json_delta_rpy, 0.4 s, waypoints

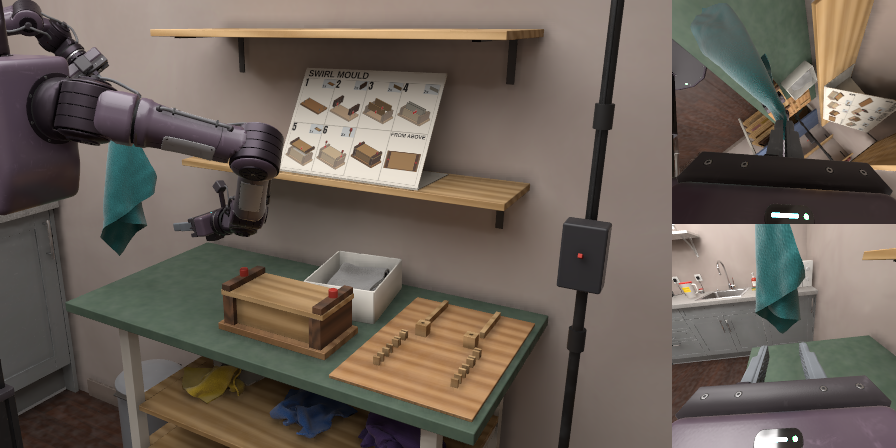R 487 -48 1092, 8 97 -22, 100 -8 0, 43. L 485 169 1405, 20 -66 -72, 73 -39 56, 3. Base. Camera -702 -1145 1588, 84 46 -30, 48 -88 0

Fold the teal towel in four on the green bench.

{"right": {"position": {"x": -7.7, "y": 0.9, "z": 5.8}, "rotation": {"roll": 0.7, "pitch": -0.2, "yaw": -1.3}}, "left": {"position": {"x": 0.8, "y": -0.2, "z": -3.6}, "rotation": {"roll": 9.3, "pitch": -5.4, "yaw": -10.8}, "grip": 0.00}}
